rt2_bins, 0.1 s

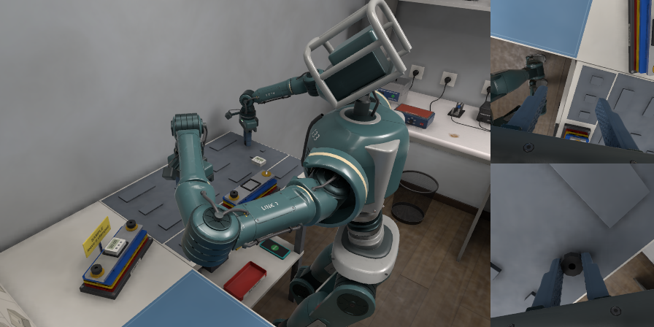R 541 -443 18, 0 0 -100, 68 -73 0, 25. L 366 278 250, 0 0 -100, 98 -22 0, 63. Base. Camera -73 918 849, 35 -77 -54, -91 -42 2

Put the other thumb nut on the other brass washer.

0 127 129 141 128 128 128 215 128 128 128 128 128 128 108 128 128 128
